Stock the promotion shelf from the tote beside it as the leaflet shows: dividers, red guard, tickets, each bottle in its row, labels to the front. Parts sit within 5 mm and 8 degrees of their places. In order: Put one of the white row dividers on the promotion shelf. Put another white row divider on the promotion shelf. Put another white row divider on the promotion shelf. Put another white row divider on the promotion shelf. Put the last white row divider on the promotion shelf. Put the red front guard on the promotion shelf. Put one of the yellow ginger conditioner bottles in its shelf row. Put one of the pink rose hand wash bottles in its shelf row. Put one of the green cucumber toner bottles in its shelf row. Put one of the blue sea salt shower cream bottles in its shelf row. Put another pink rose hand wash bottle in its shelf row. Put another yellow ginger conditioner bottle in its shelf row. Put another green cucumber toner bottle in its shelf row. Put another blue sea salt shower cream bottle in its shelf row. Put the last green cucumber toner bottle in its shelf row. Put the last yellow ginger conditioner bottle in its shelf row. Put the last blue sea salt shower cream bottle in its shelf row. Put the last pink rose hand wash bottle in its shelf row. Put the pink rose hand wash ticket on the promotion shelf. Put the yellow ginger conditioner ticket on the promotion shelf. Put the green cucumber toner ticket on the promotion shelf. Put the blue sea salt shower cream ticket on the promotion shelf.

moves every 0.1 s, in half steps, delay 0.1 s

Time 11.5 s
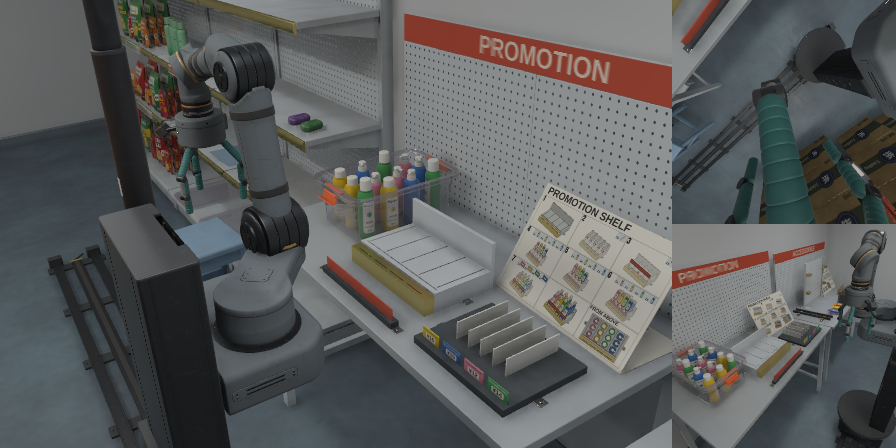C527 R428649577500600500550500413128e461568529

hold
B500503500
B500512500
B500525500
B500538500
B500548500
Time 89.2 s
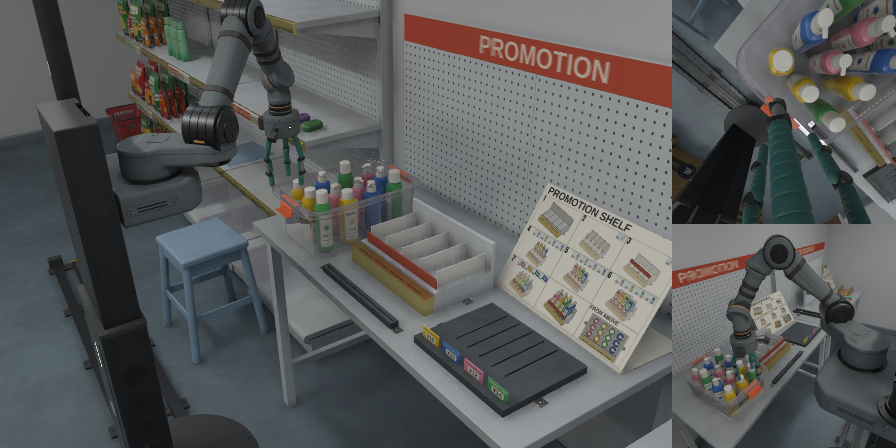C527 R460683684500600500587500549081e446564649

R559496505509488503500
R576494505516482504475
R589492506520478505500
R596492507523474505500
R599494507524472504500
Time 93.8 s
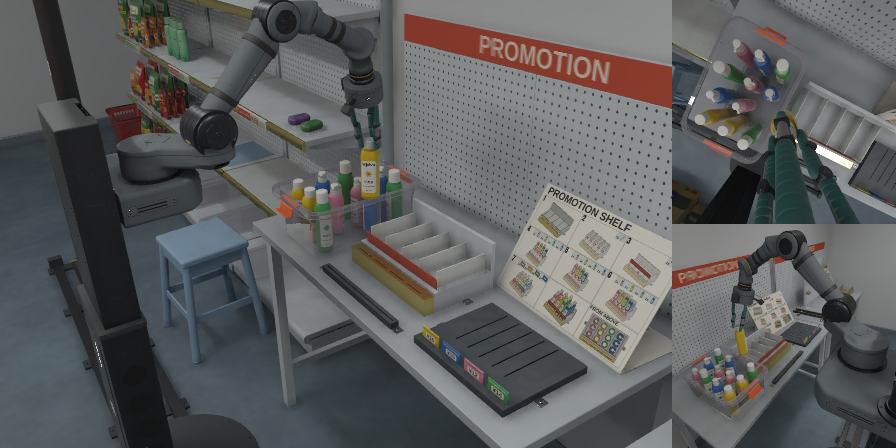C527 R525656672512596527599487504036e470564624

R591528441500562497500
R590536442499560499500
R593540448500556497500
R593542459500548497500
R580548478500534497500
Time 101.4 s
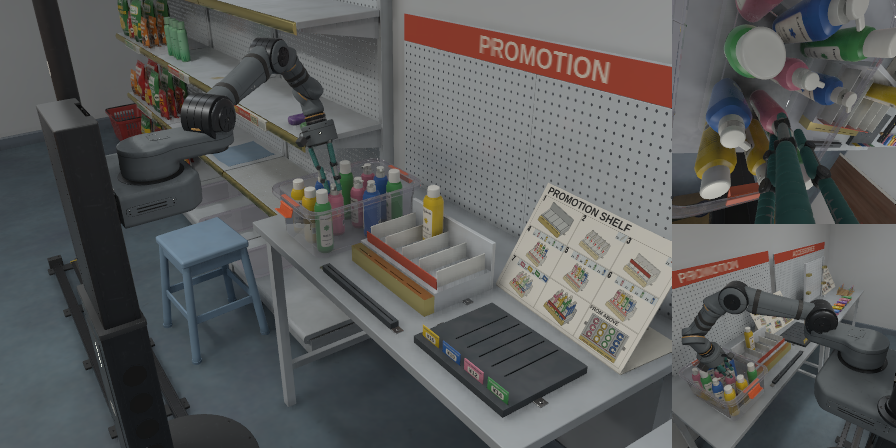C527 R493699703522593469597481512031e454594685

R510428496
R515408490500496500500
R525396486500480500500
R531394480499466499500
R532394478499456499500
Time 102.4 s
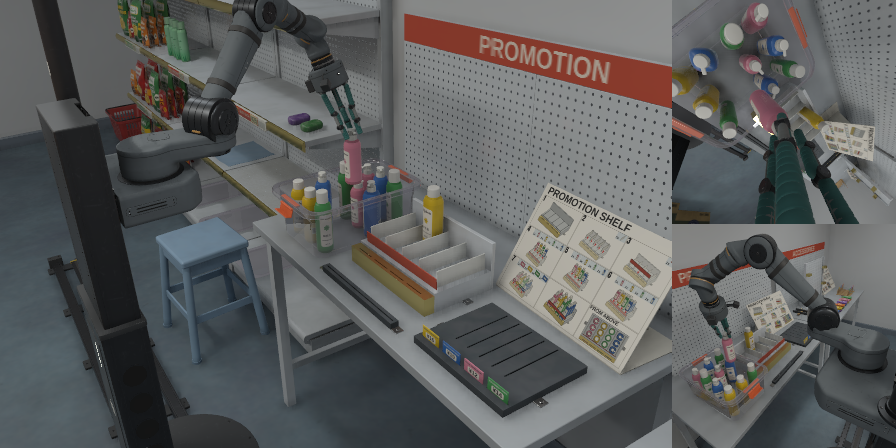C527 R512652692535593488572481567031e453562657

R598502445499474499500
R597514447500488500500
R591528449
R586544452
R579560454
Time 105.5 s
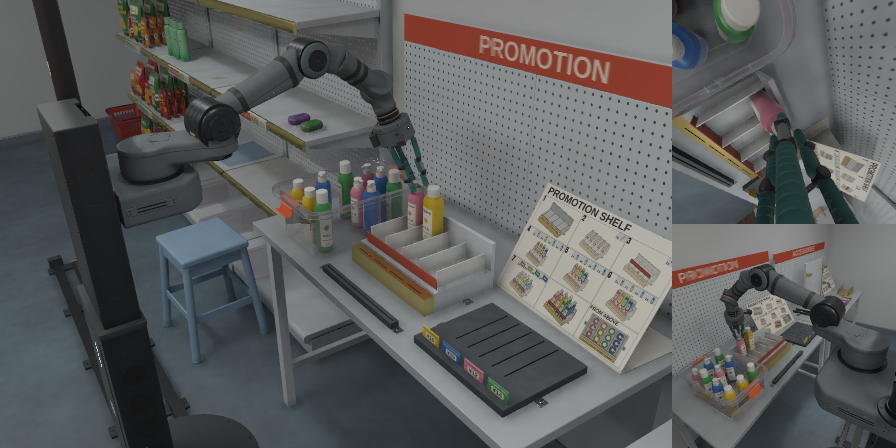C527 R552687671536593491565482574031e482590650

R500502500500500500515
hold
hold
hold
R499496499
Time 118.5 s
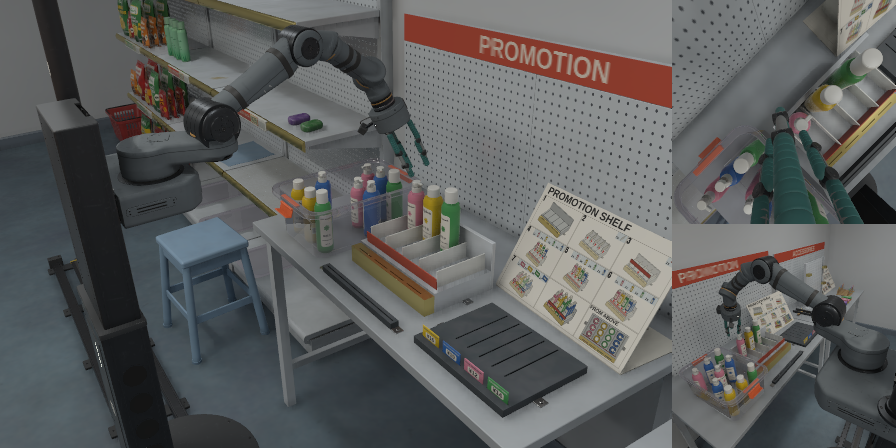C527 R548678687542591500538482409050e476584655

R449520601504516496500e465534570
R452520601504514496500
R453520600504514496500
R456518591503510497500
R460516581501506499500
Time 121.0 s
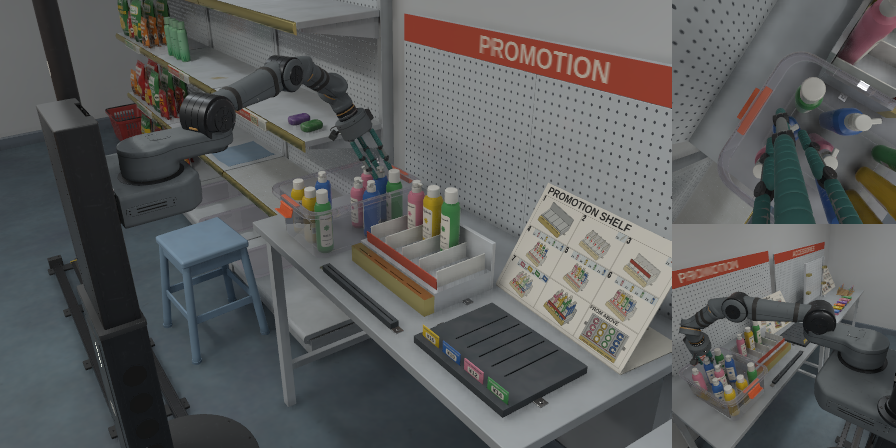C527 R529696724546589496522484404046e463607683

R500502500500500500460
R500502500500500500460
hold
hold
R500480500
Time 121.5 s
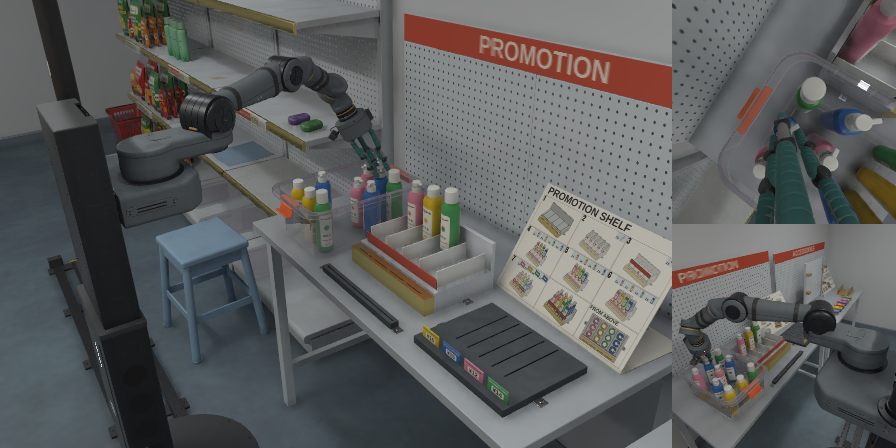C527 R529697724546589496522484404032e463607683

R500456500
R500424500
R500404497
R501392496500496500500
R503388494499492499500
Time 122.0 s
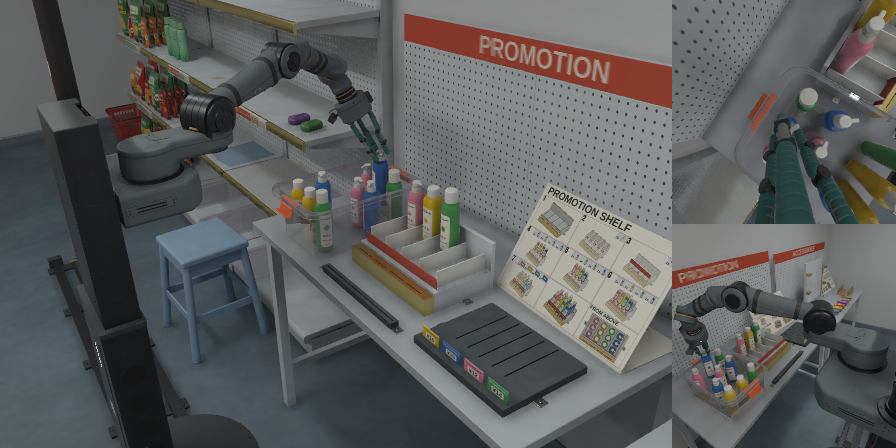C527 R529677723545589497524484404031e462594681

R503386494499488499500
R501384493500484500500
R505390483501482499500
R514398466501482499500
R523426436500482500500
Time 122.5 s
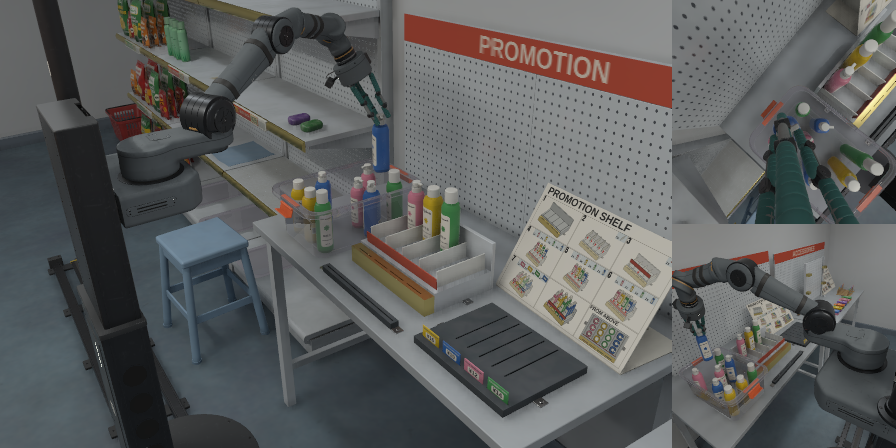C527 R531645718546589504539484409031e460576671

R531456411500482500500
R536474395500482500500
R536478392499484501500
R534480394499482501500
R533482398500482500500e514478408
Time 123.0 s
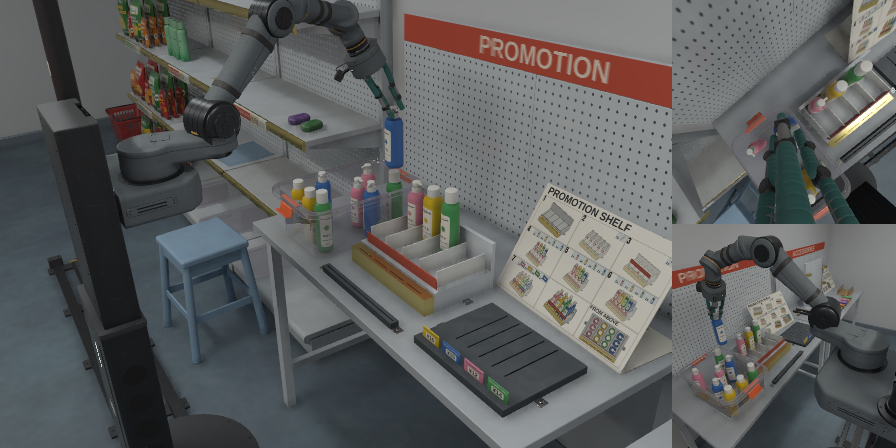C527 R540640693544589511553484416031e463563646

R533480395499482499500
R534480394499484501500
R536480395500486500500
R536482395500488500500
R533480395
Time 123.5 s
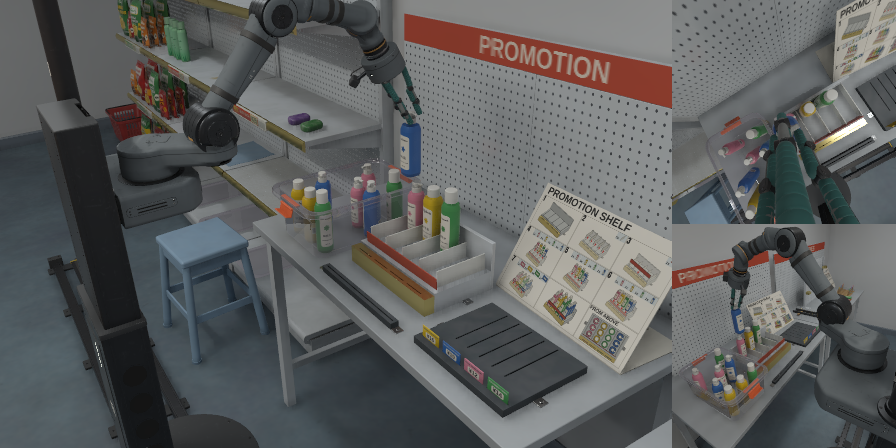C527 R549635664542589518565485425031e466560624

R534480394497498500500
R534482394499498499500
R534486394
R534498394
R534514399
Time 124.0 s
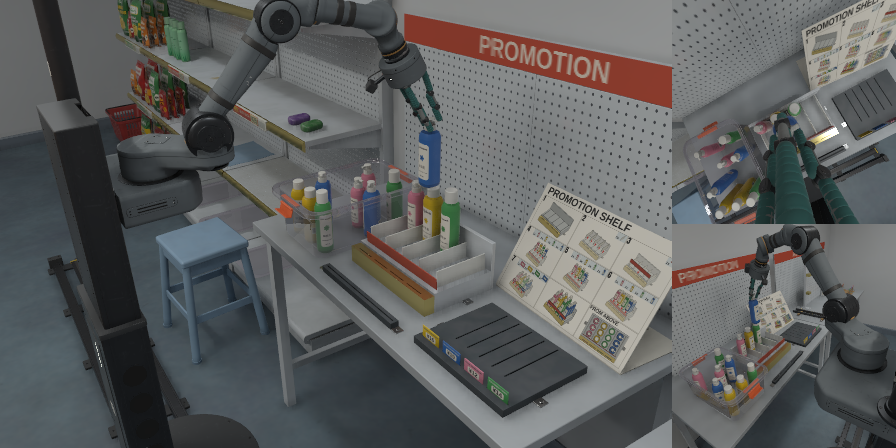C527 R559632632542589519566484426031e470560608

R530542412
R527570432
R533590454
R542594477
R552594495
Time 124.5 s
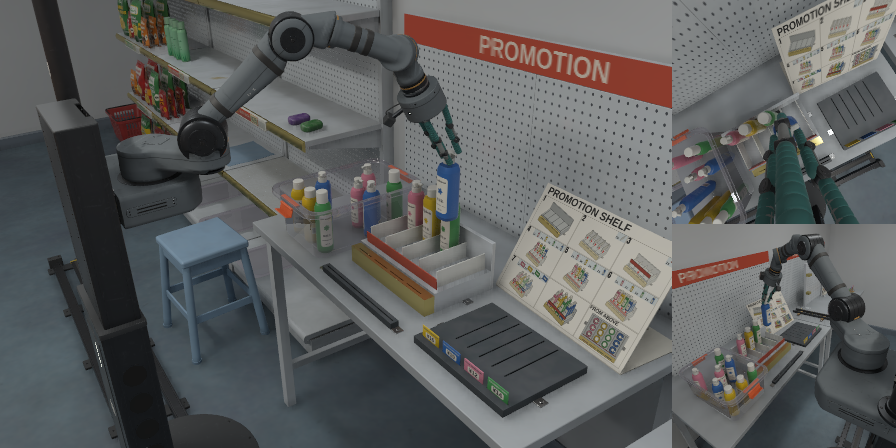C527 R567651619542589519566485426031e480570599

R557592508
R550586512
R537580511
R520560505
R506542503499502499500
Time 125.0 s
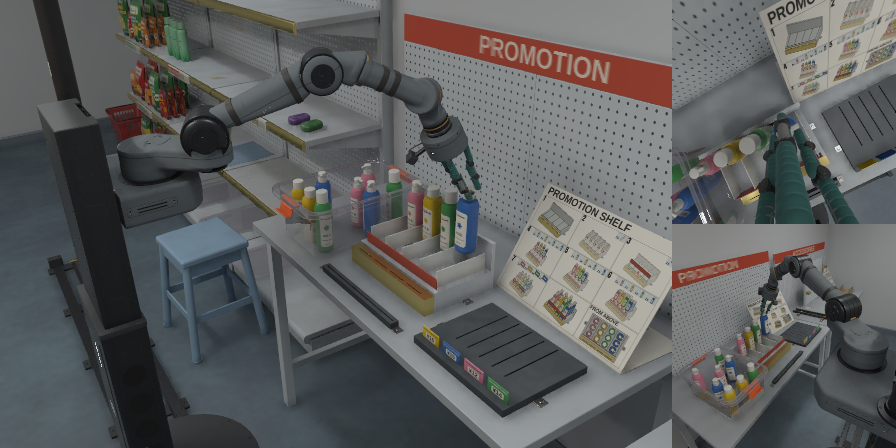C527 R579674620542589519566485426031e492589602

R500518503
hold
hold
hold
R500510503501500499500
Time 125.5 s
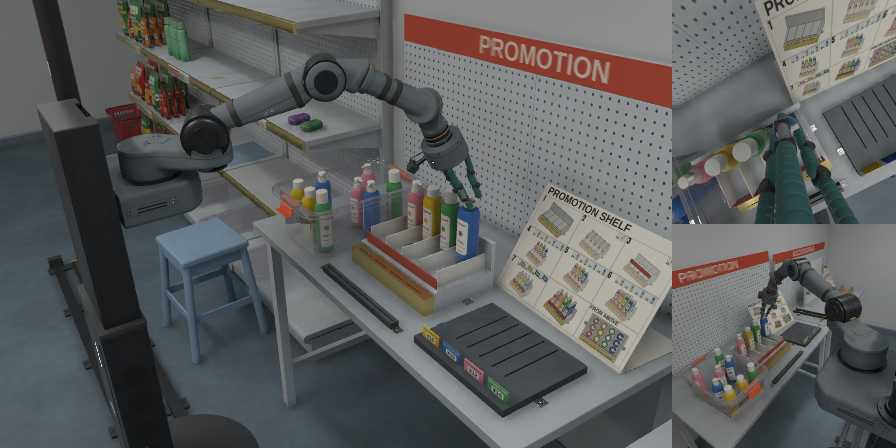C527 R579677620542589518565484426031e493590602

R503520506
R503526506503500500500
R504524504
R500522503
R501514501
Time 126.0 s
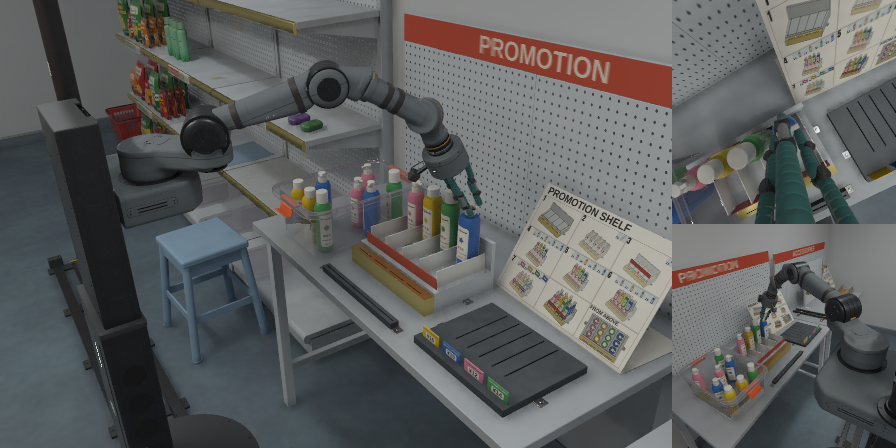C527 R580683621542588519565485426031e494595603

R499506501
hold
R500506500500500500500
hold
hold
R500500500
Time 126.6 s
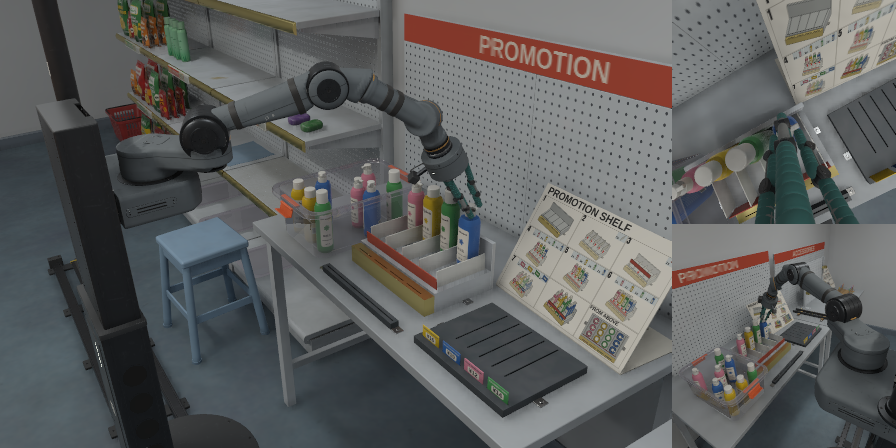C527 R580683622543588519565484426031e494595603

hold
hold
R500500500
R500498500
hold
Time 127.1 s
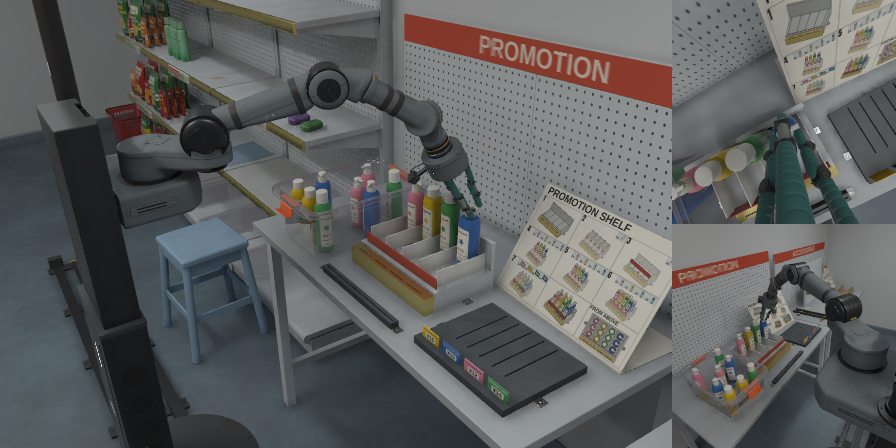C527 R580683622543588519565484426031e494595603

hold
hold
R499498499500500500515
R500500500
hold
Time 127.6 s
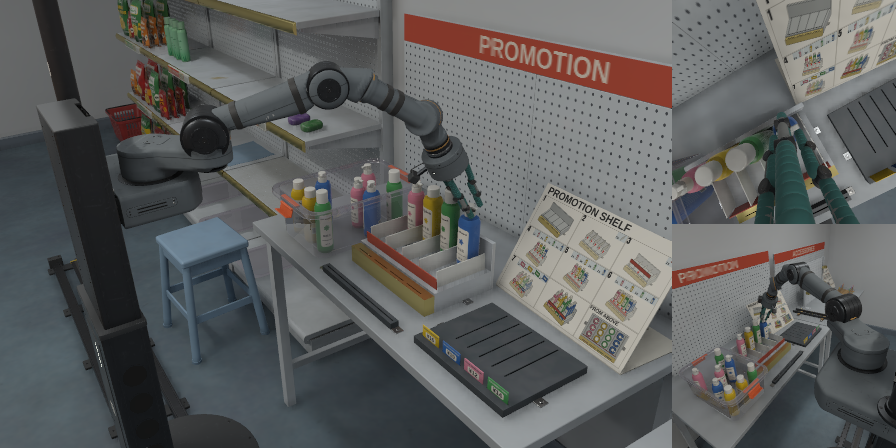C527 R580683622543588519565484426043e494595603

hold
R500500500
R500490500
R500474500
R499450501
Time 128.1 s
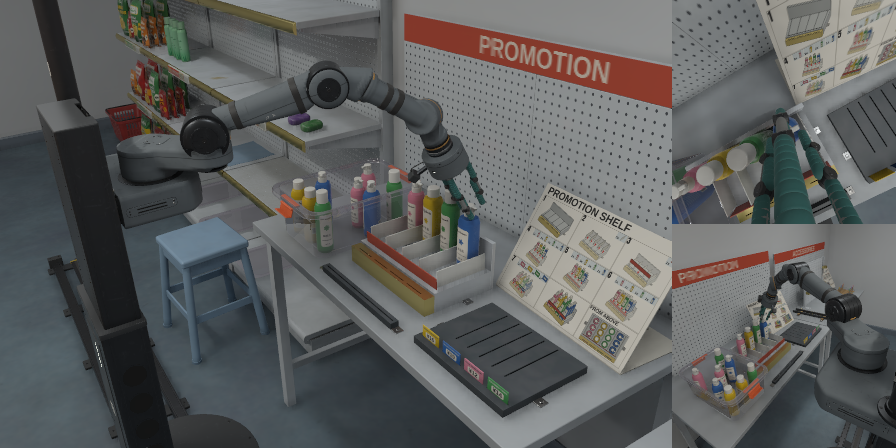C527 R580681622543588519565484426047e494594603

R496426504
R481430526500500503500
R458460557499500504500
R443490581497502506500
R436508588497504509500
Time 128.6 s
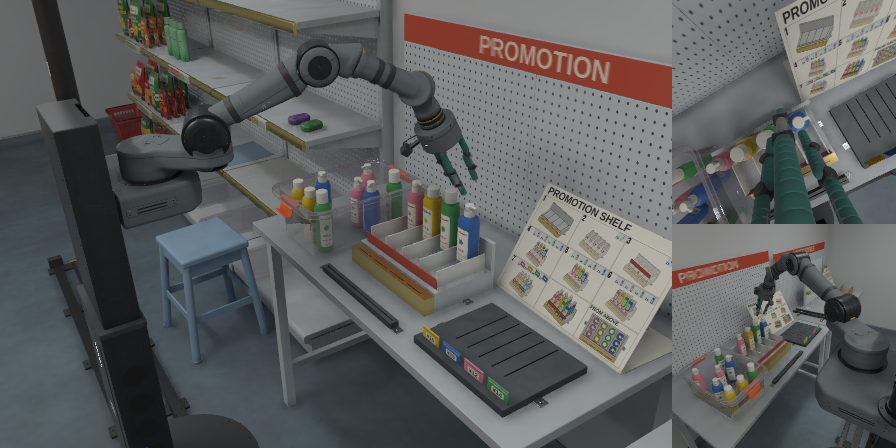C527 R572668632541589518565485425047e488581609

R435516587494504511500
R436520586496504513500
R436520586496504513500
R436518586496504513500
R436518586496504513500
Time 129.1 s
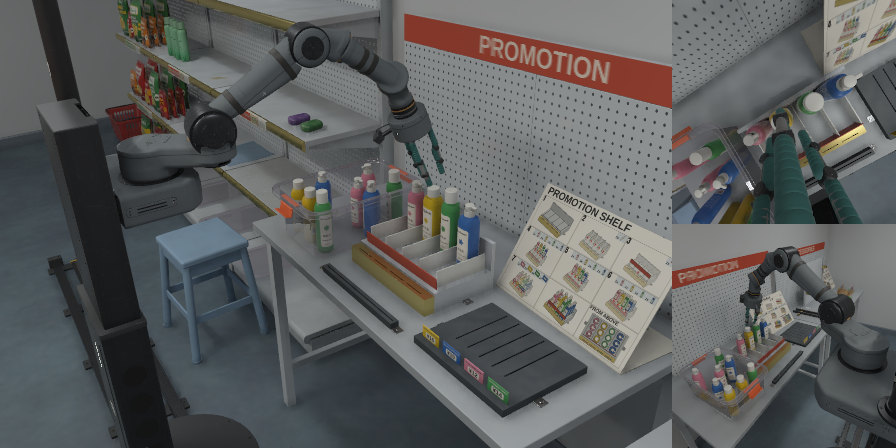C527 R555673656532594514563489423047e482576627

R436518586494504511500
R435518587494504511500
R435520587494504511500
R436520586494504511500
R436518586496504513500
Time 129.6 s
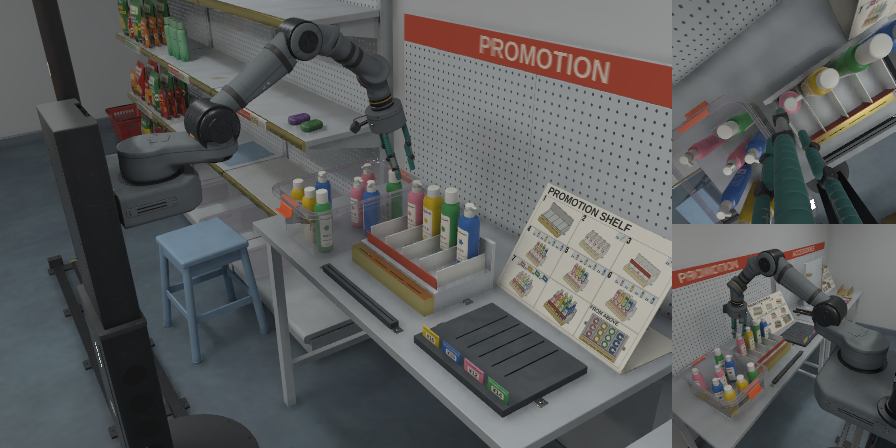C527 R537678679523597508561492421046e477578646

R436516586496506513500
R436518586494506511500
R436518586494504509500
R436518586496502510500
R440522578497502509500
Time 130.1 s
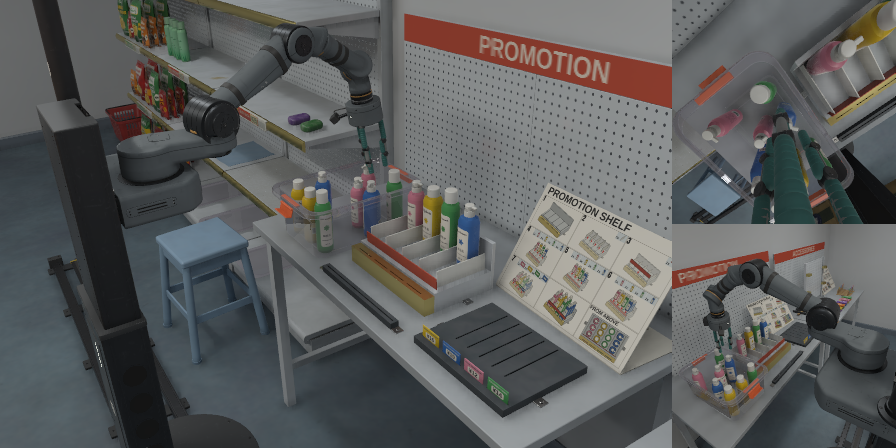C527 R520682703513599502558494419046e471585665

R448530570
R465536550
R482536527500500500500
R496524507
R500510500
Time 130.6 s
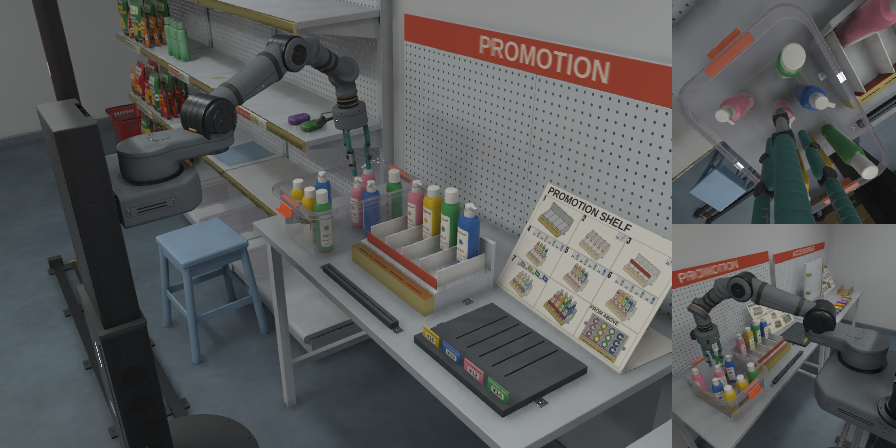C527 R512691714511599501557494418047e468592674

hold
hold
R499502501
R497514500
R496526499e504518499
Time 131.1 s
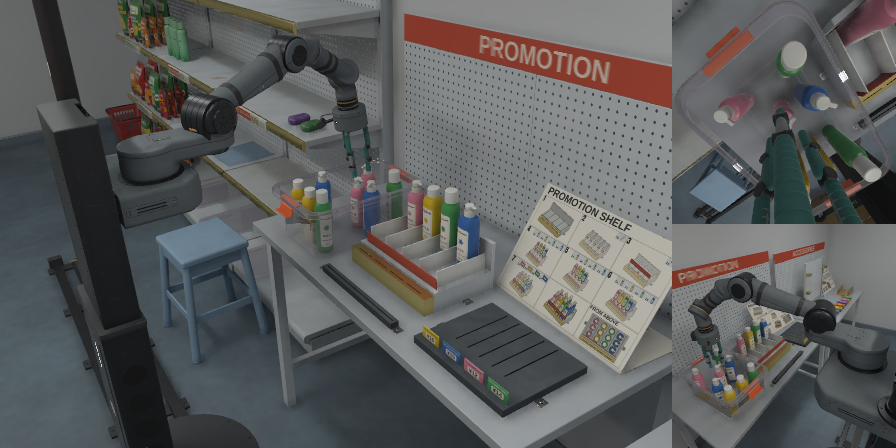C527 R512692714511599501557495418046e468593674

R497536497
R501538499500500500497
R500534500
R499526501
R500514500
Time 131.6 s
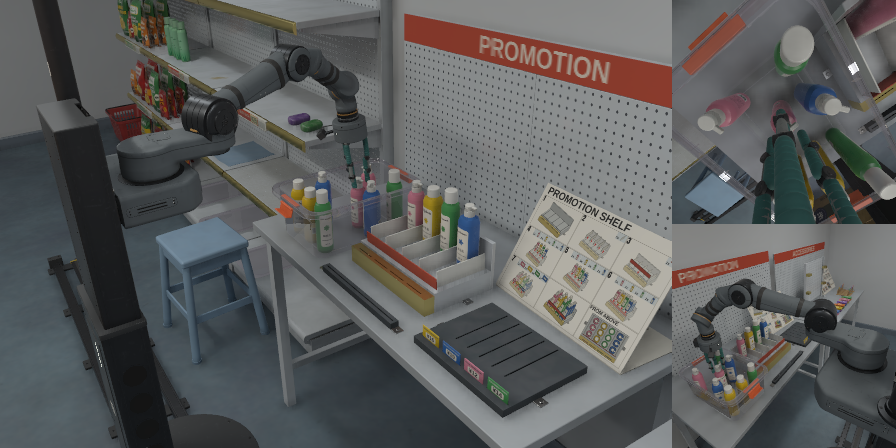C527 R511701714511599501557494418043e469599675

hold
hold
hold
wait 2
R500502500500500500460
R500502500500500500460
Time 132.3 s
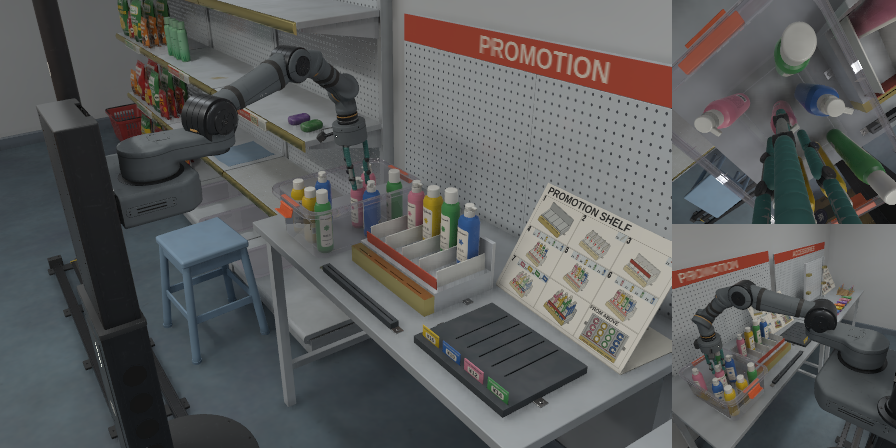C527 R511702714511599501558495418043e469599675

R500502500500500500460
R500500500500500500463
hold
hold
hold
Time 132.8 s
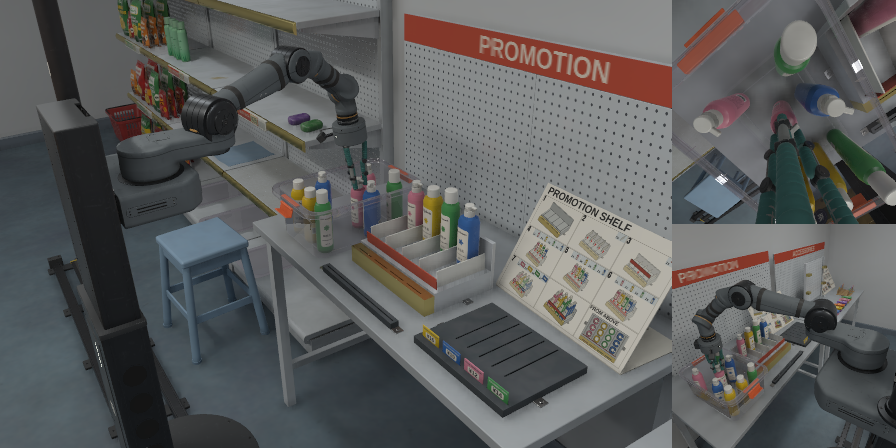C527 R511702714511599501558495418028e469599675

hold
R501478501
R501454501
R499426499
R499406496
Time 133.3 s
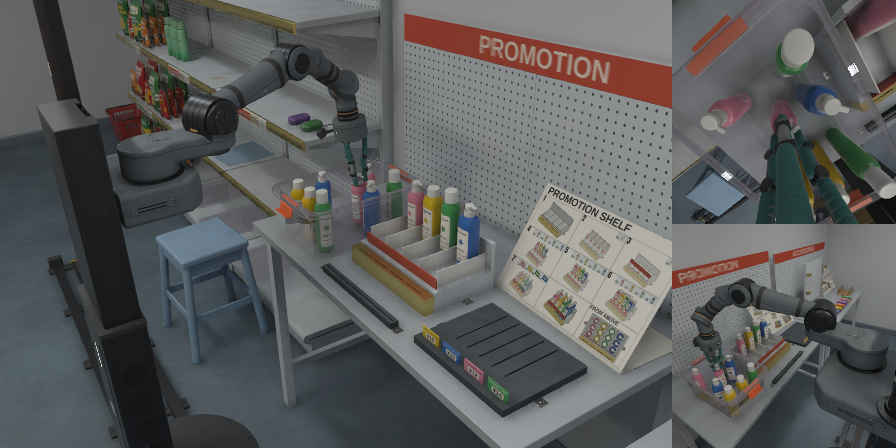C527 R511696714511599501558495418027e468593674

R501392496
R503388494
R504386496
R506388491
R515404470499502499500
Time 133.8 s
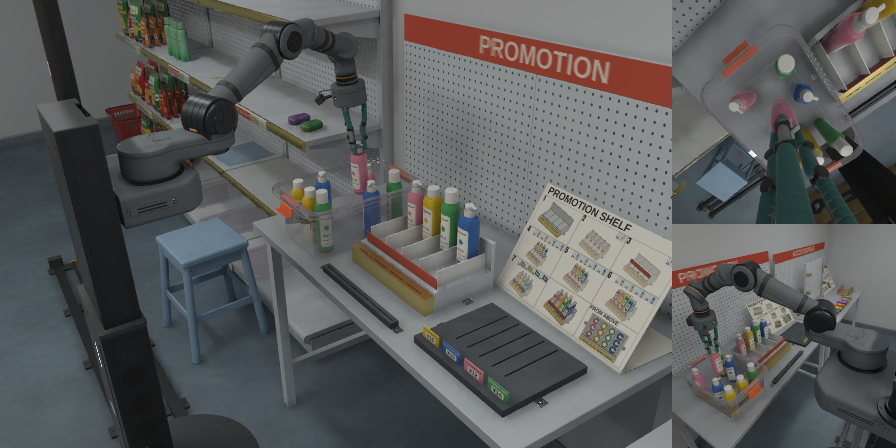C527 R512666712511599501558495418027e464579669

R529422444
R544456420500504500500
R553484403501506501500
R554500399
R553508400499504501500
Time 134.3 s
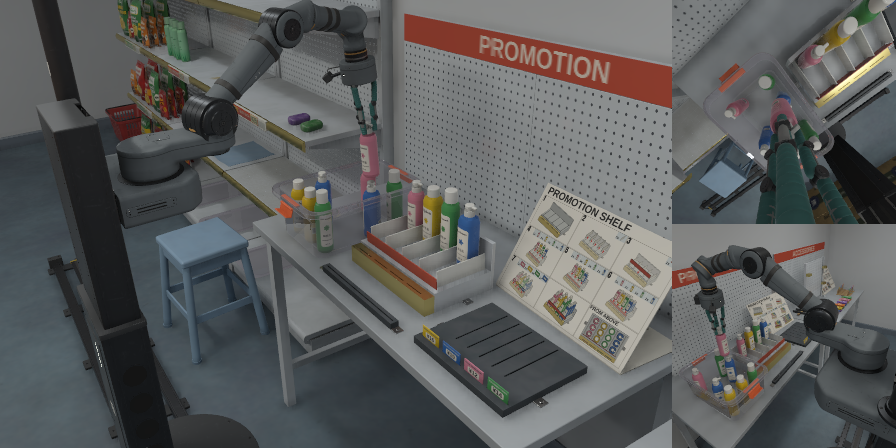C527 R523653691511599501555495417027e469572654

R548524407497504500500
R547542412499504499500
R541562420500504500500
R536574432500504500500
R526580450
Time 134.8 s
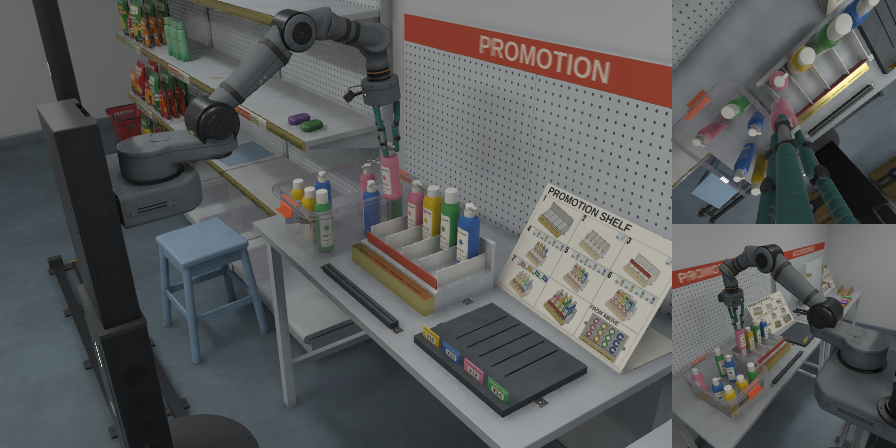C527 R534665669510599500552495415027e478575642

R517578466499502499500
R507560484
R501542493
R500520500
hold
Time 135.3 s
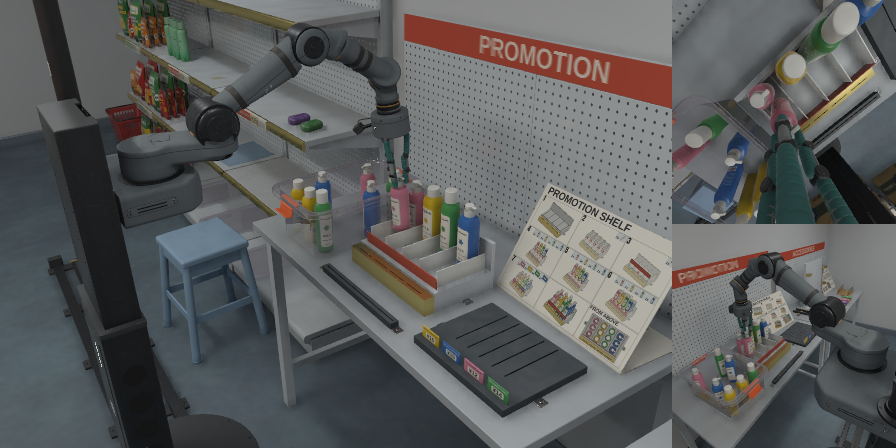C527 R538682663511599499551494414027e482581641

hold
hold
hold
R499498499500500503500
R499498499500500506500
R499498499500500506500
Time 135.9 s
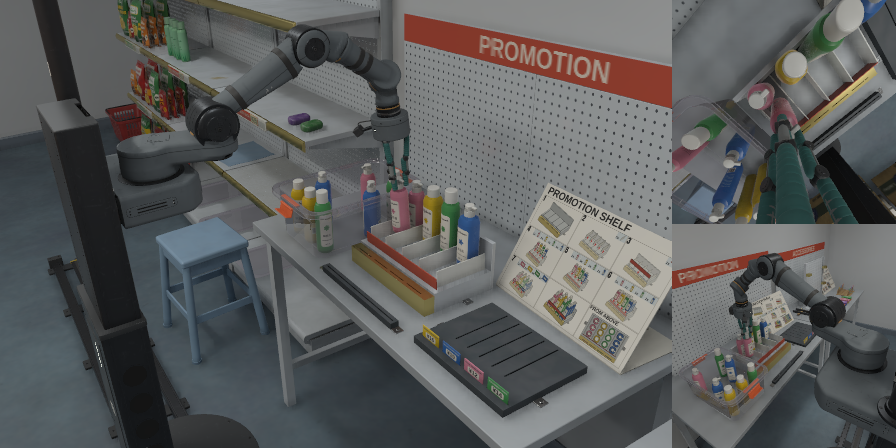C527 R537682663509600499551495414027e483582641

R499498499500500506500
R500498500500500506500
R500498500
hold
R497498500500500500500
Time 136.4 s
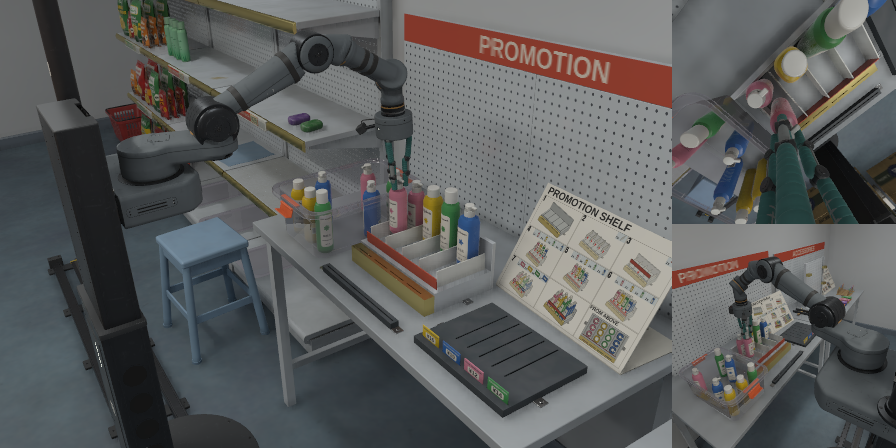C527 R537682663505600500551497414027e484584641

hold
hold
R500500500
R503504500499502501500
R504506501
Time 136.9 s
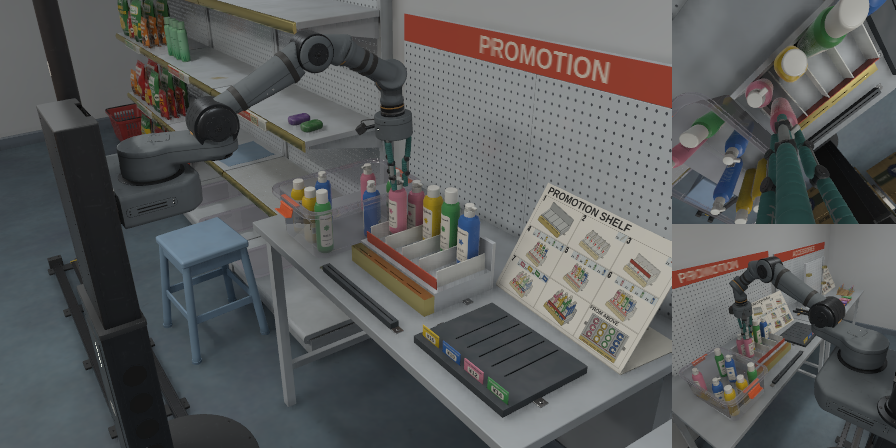C527 R537682663504600499551497414027e485585641

R504508504500502500500
R503508506
R503508503500502500500
R504508501
R504510501
